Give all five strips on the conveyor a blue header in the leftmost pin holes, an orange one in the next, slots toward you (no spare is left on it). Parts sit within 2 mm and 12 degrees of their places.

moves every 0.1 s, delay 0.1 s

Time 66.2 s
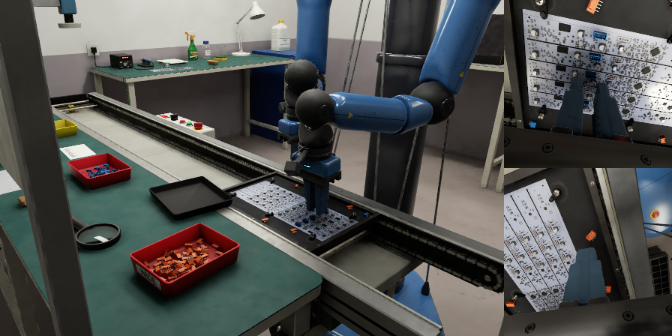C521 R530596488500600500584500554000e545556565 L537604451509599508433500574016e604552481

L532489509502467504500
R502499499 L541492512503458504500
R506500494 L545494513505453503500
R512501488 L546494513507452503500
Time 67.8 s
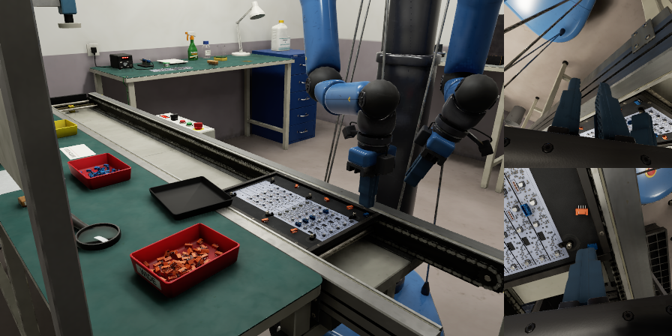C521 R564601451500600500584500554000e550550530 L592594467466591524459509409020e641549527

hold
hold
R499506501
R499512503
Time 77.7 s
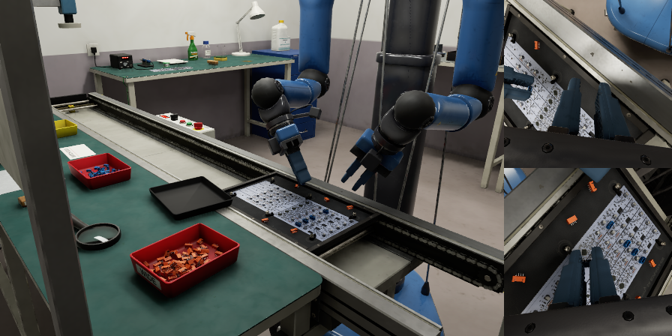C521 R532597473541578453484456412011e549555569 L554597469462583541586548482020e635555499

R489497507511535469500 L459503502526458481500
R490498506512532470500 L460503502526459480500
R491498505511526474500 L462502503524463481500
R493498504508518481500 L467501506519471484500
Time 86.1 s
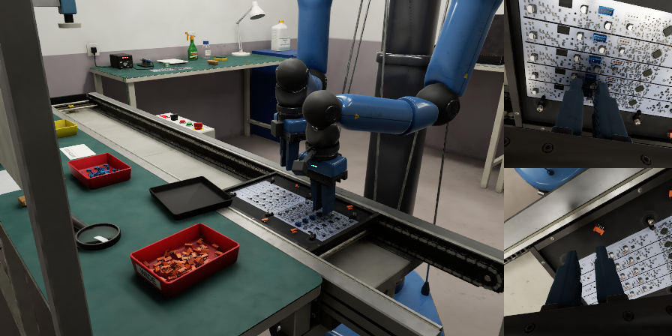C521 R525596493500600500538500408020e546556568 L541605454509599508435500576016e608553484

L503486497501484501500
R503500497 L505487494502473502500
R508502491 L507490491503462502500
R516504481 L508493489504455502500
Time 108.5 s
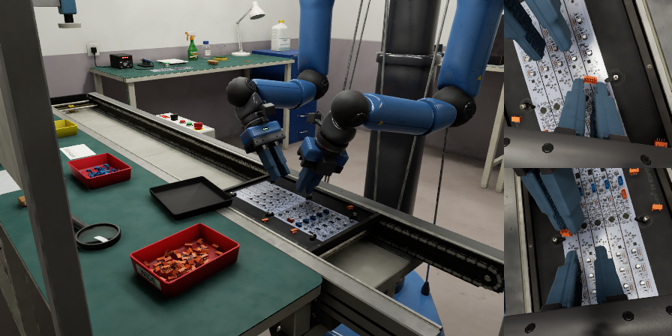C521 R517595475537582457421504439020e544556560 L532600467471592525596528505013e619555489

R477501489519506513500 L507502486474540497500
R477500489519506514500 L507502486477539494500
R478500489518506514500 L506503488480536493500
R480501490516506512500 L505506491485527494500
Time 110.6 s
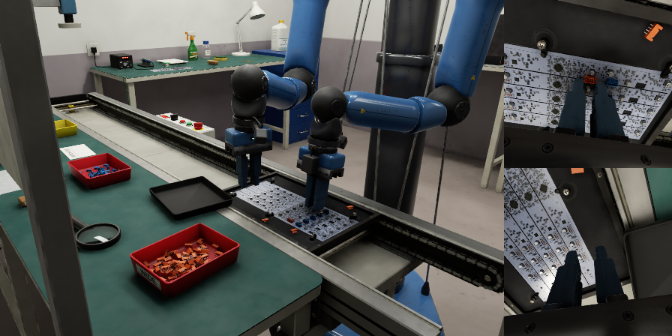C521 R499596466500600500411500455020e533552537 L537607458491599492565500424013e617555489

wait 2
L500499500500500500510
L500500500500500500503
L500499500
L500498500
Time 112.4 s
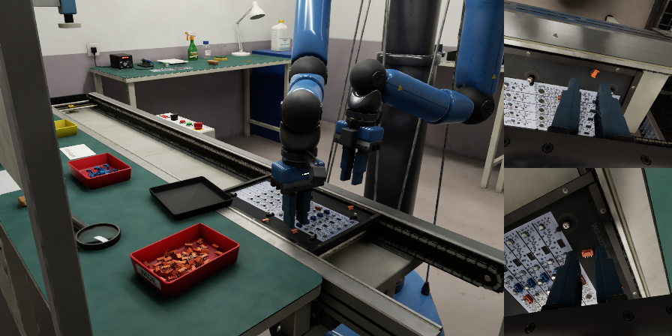C521 R524604433499600501411500455020e537541512 L558593464492599493565500424021e634556496

R501504499
R500501500 L500499500
hold
hold
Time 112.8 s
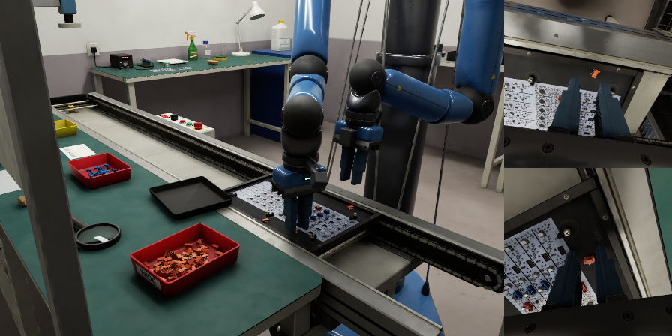C521 R524605433500600500411500455020e537540511 L557593464492599493565500424021e634556496

hold
R500501500
R501502500
R501503499500499500500
R501505499
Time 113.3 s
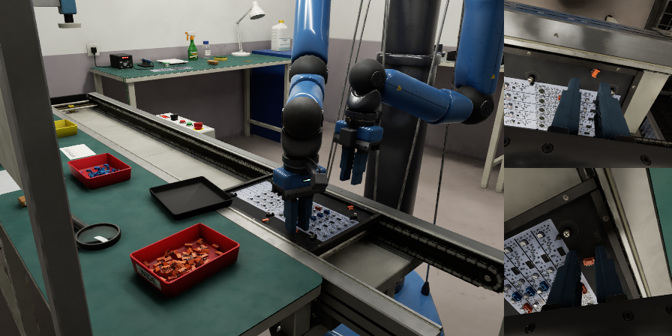C521 R524606433500600500411500454020e537540511 L557593464492599493565500424021e634556496

R501504500 L500500500
R500503501500500499480
hold
R500500500
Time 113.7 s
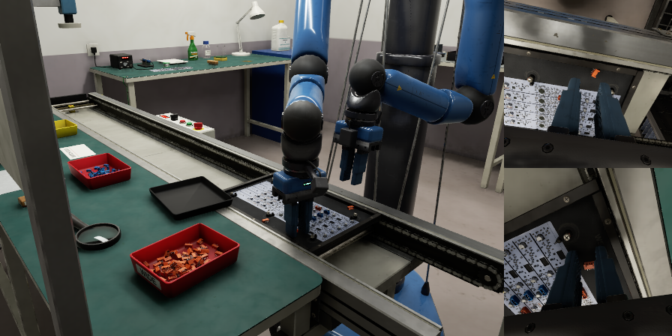C521 R524608433500600500411500454019e537540511 L557593464492599493565500424021e634556496

hold
hold
R500499500
R500497500
R500493500
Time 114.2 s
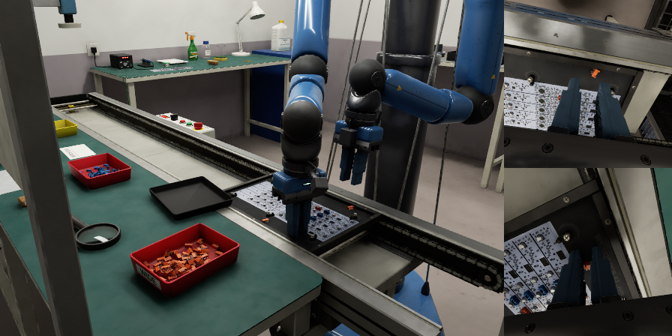C521 R525608432500600500411500454013e537540511 L557593464492599493565500424021e634556496

R500490502499500500500
R500487506497499498500
R501486512495498496500
R501489522491497492500
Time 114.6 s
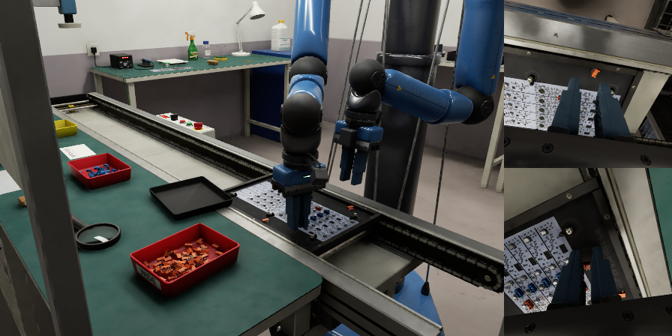C521 R525603434502600497412501453013e537543516 L557593464492599493565500424021e634556496

R501492530487496489500 L499500501500499500500
R501494535485495488500 L496500501503494502500
R501494536484494488500 L492501502507487504500
R502495536483494487500 L486503503512476506500
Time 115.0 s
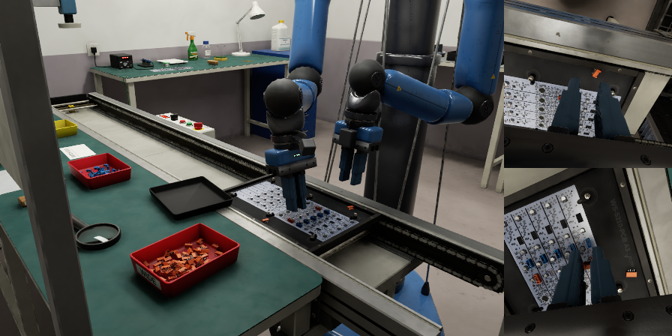C521 R525599445516597481415504448013e537551533 L557593464491599495568502427021e634556496

R502496536483495487500 L481504505517467507500
R502496536482495488500 L477504505522462506500
R502495536482495489500 L475504505525459504500
R502496534483496489500 L475504506527459502500
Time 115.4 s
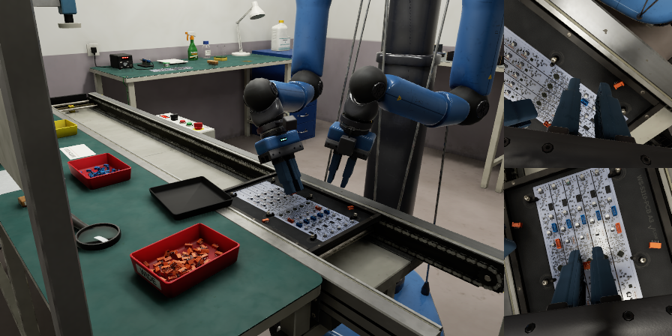C521 R526597461536584459420504440013e542556556 L549595466480597513592523468021e630556494

R501496530485497490500 L475504506529460499500
R501497523488498493500 L475505506530462497500
R501498514492498496500 L476504506529465495500
R501500506 L479503508524473495500
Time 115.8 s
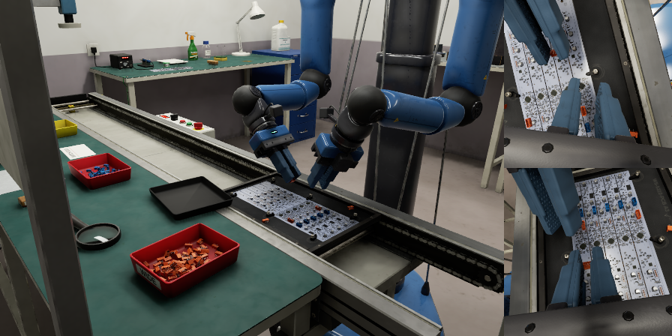C521 R526595474548567443424501435013e550555568 L537597469466586537591521536021e624556491

R500500502 L482502508518482496500
L487501508510490497500
R500500500 L492500507
hold
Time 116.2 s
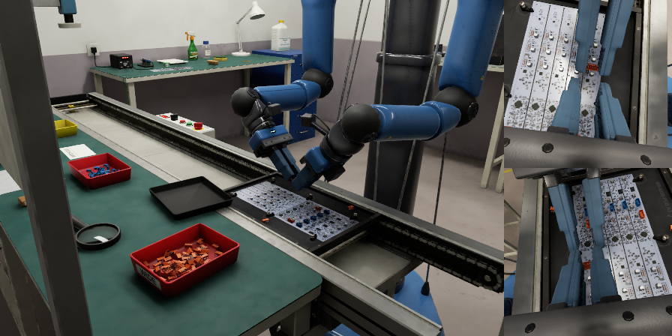C521 R526595476550564442424500435013e551555569 L529598472458577549576500565021e620555488

L500500501500500501500
hold
hold
L500500501
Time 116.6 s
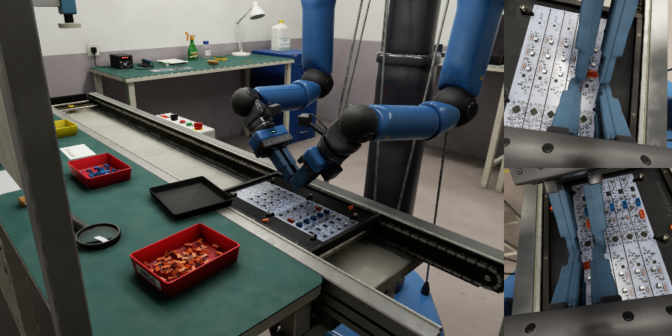C521 R526595476550564442424500435013e551555569 L529598473458576549576500565021e620555488

L499500502
L498501503
L498501503
L498501502
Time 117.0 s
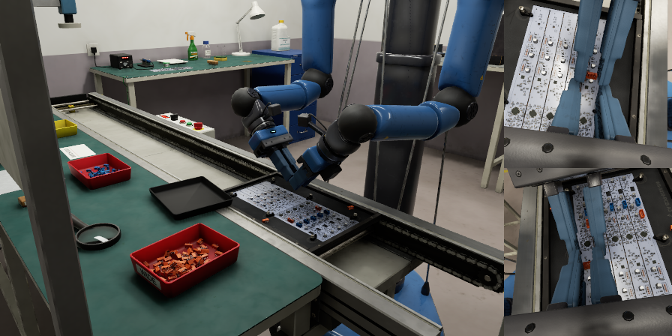C521 R526595476550564442424500435013e551555569 L528599474458576549576500565021e620555488

L499501502500499500479
hold
hold
L500499500
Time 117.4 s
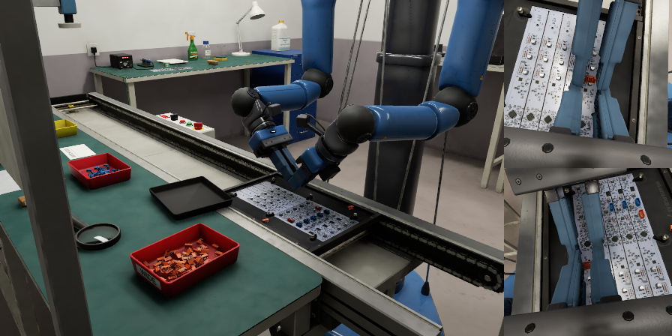C521 R527595476550564442424500434013e551555569 L528599475457577548575500566013e621555489

R500500500500500500510
R500500500500500500505
hold
hold
hold
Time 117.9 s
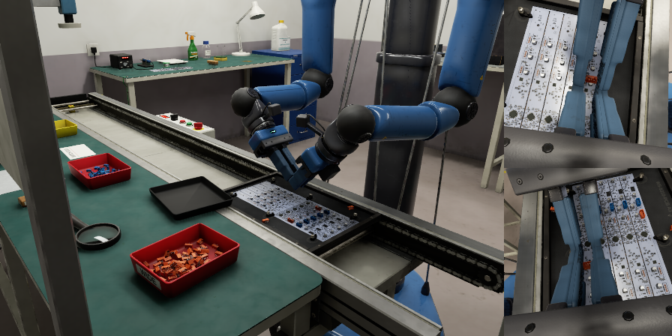C521 R526595476550564442424500434020e551555569 L528599475457577548575500566013e621555489

R499499501 L501500499
R497497502499499502500 L502500498499501500500
R493496502497493508500 L503500495496505501500
R490497501495486516500 L503500492491509503500
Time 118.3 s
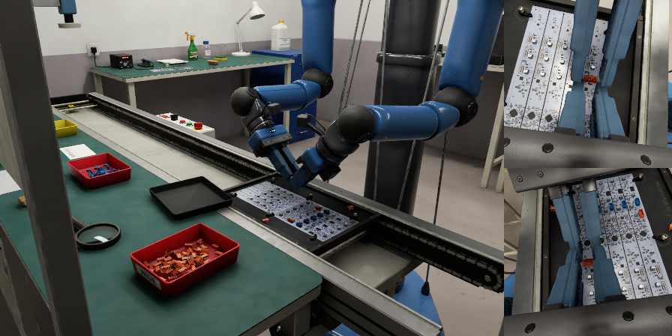C521 R526595476550564442425499434018e551555569 L528599474458577548576501565013e621555489

R487499499492477524500 L503501490485515504500
R485501498491469530482 L504502489481520504500
R483501497491465532500 L503501487477525504500
R482501496492463532500 L503501486476528504500
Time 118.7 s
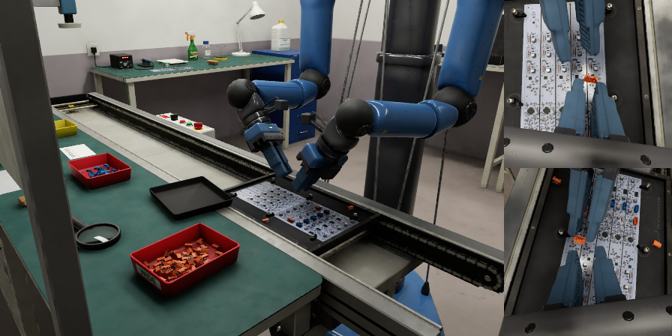C521 R520594476544575450456470416018e548556565 L530599470463584540587517546013e619555488

R482501496493460530500 L503502486476530503500
R482501496494459528500 L502502486477531501500
R483501497496458527500 L502501486478531499500
R483501497498456526500 L502501486479532497500
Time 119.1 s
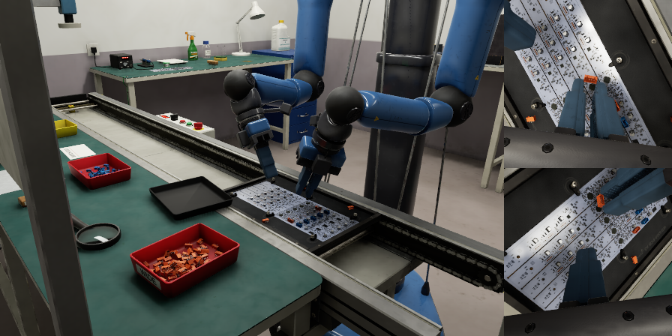C521 R512595474532587464527455415000e542556558 L531600464473594522596529495013e617555488

R482501496499455523500 L503501486480532496500
R482501496501454521500 L503502487481531495500
R483501496503454519500 L502504489484527494500
R483501496504454517500 L501505491488522494500
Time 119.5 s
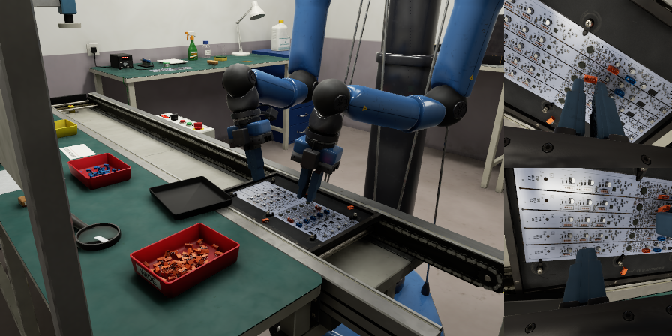C521 R505595473518596480586475456000e537555550 L532601458485599502582514444013e614554487

R483501497506454515500 L501507494492515496500
R485501497507458512500 L501507497496508498500
R489500498506468508500 L501506499499504499500
R493500499504479505500 L500504500
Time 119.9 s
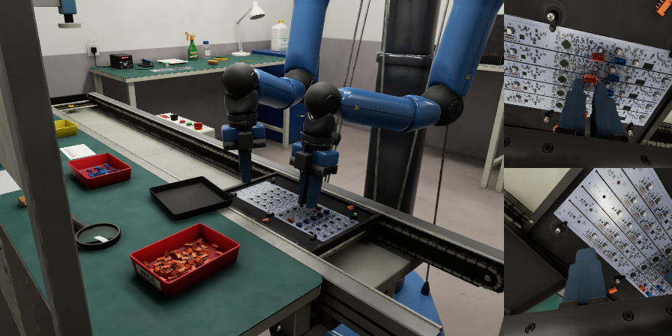C521 R497596471504600496598497520000e533553542 L532604455491599492566500425013e612554487

R497500500502490502500
R499500500501497501500
hold
hold
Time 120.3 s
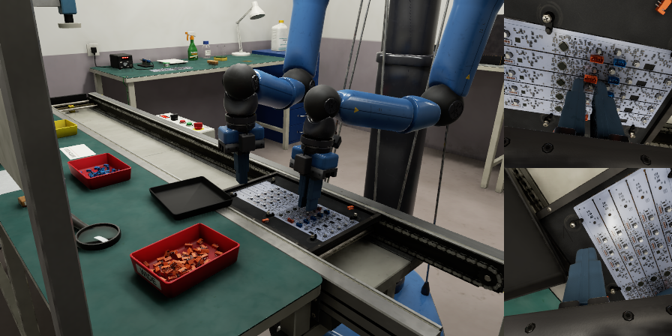C521 R495596471500600500592500539000e533552540 L532605455491599492565500424013e612554487

L501501499
L501502498
L501503499
L500502499
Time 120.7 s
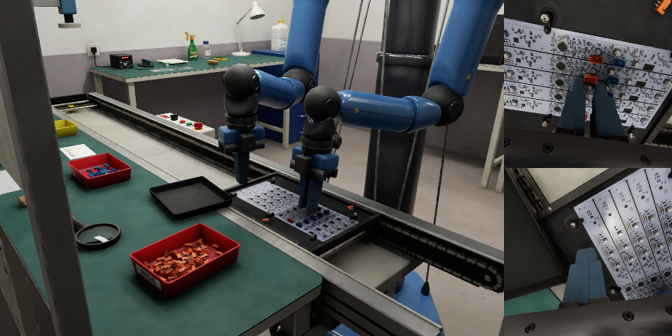C521 R495596471500600500592500539000e533552540 L532605454491599492565500424013e612554487

L500501499
L500501499
L500501500
L500501500
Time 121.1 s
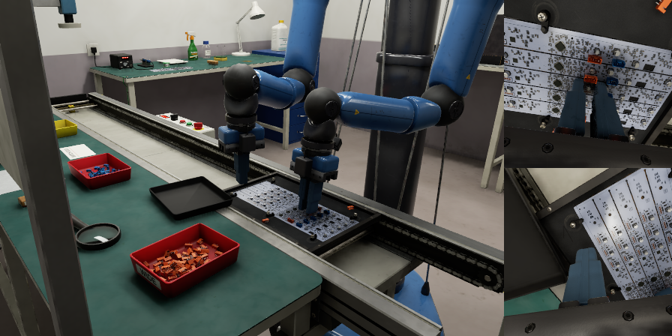C521 R495596471500600500592500539000e533552540 L532606454491599492565500424013e612554487

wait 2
L500500501
hold
L501500500
hold
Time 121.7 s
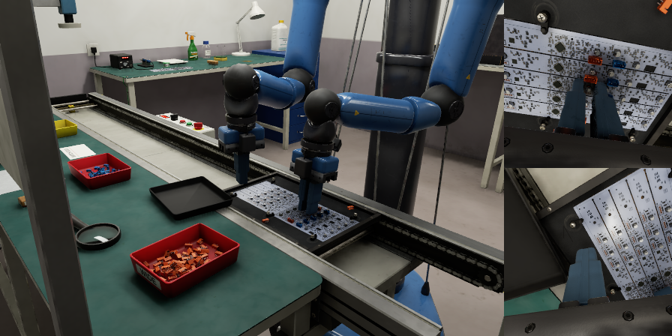C521 R495596471500600500592500539000e533552540 L532607454491599492565500424013e612554487

L500500500500500500510
L500500500500500500503
L500499500
L500497500
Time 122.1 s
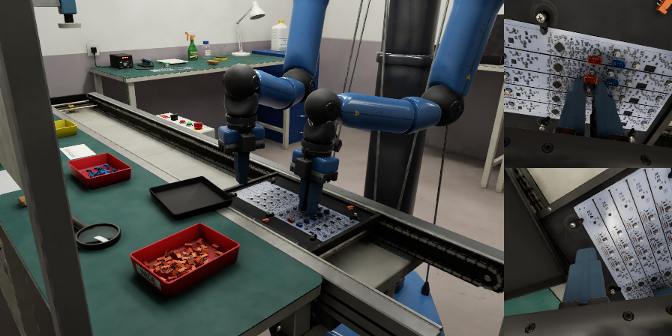C521 R495596471500600500592500539000e533552540 L532607454491599492565500424017e612554487

R502500496 L501495500
R506501488 L501490501501500500500
R513503476 L505485504505500502505
R521506463 L512481508511501505500
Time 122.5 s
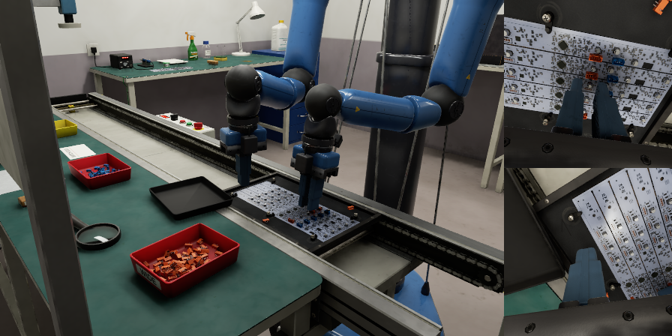C521 R497597467500600500592500539000e533552538 L533603455490599494565502424016e612554487

R525507454 L519481513517501508500
R526508452499500500500 L524482517522501511500
R523509459 L523485516521502510500
R516511472 L517490512516501507500
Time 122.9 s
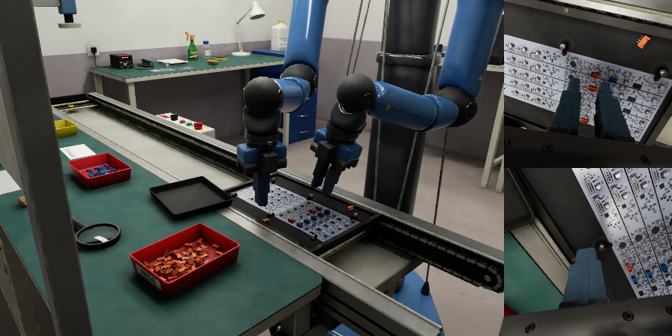C521 R509601446500600500592500539000e532546522 L543595461476594524561534428021e622556490

R508511484 L509494508509501504500
R503509494
R500506499 L500500501501500500500
hold
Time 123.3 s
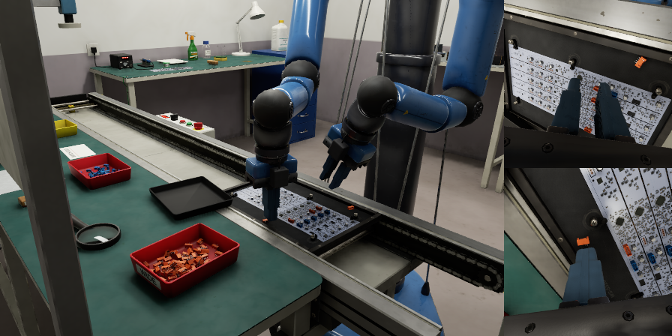C521 R511605442500600500592500539000e533544519 L545593463473591532559542431021e624556491

hold
hold
R500501503
R499502505
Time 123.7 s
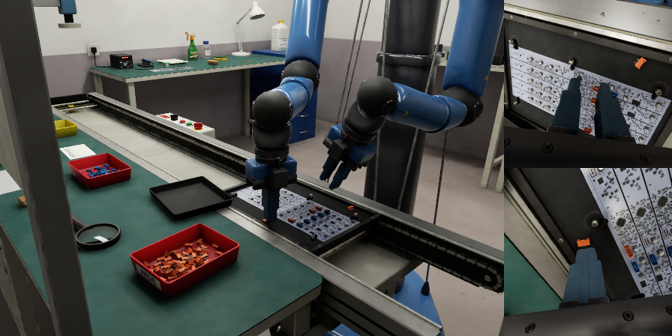C521 R511605442500600500592500539000e533544519 L545593463473591532559542431021e624556491

R498503505
R498503504
R499504503
R500504501
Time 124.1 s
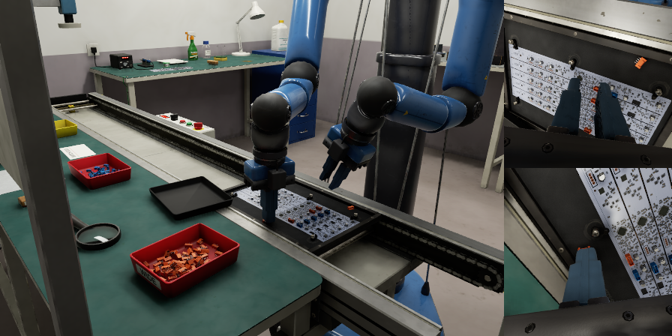C521 R510607444500600499592500539000e533545521 L545593463473591532559542431021e624556491

R502503501
R503501501
R505501502
R507501503
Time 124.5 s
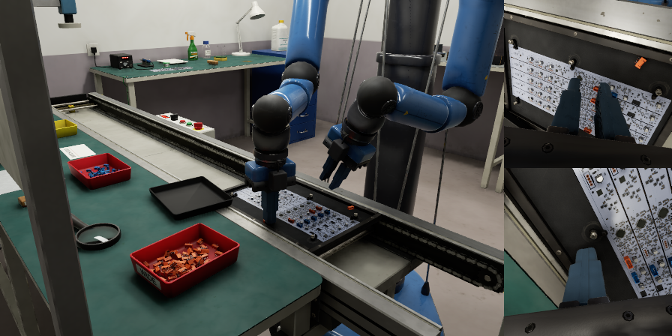C521 R511607444500600499592500539000e533545521 L545593463473591532559542431021e624556491

R506501504
R504501503
R502499502
R501497501501500500520
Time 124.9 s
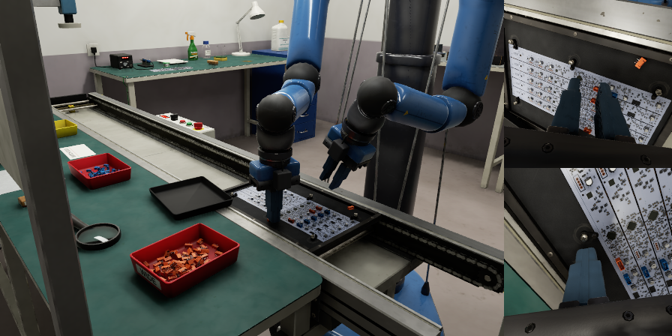C521 R513607445500600500592500539000e534546523 L545593463473591532559542431021e624556491

R500495500
R499495500
R497497501
R496498502
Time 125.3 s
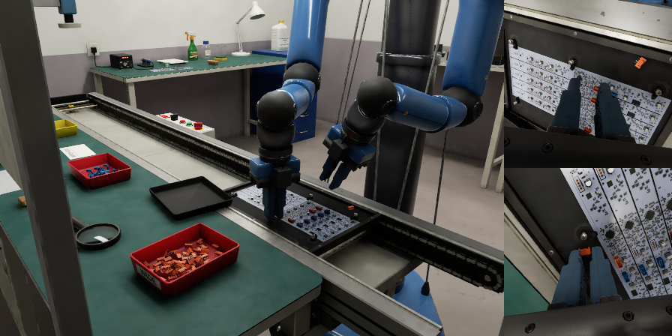C521 R513606445500600500592500539019e534546522 L545593463473591532559542431021e624556491

hold
hold
hold
R500501500
R500502500
